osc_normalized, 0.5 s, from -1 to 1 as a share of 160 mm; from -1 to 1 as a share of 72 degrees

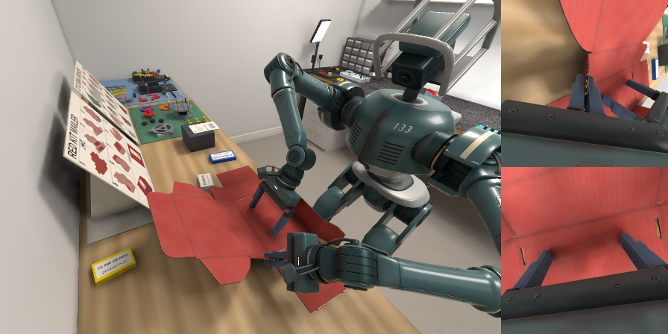R 510 -18 18, 48 -1 -88, -2 -100 0, 110. L 578 113 42, 28 -70 -66, -45 -70 55, 4. Base. Camera 797 346 535, -43 -68 -59, -86 50 5

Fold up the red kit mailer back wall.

[0.000, 0.000, 0.000, 0.000, 0.000, 0.000, -1.00, -0.044, 0.022, 0.001, -0.129, -0.194, -0.156, 1.00, 0.000, 0.000, 0.000]
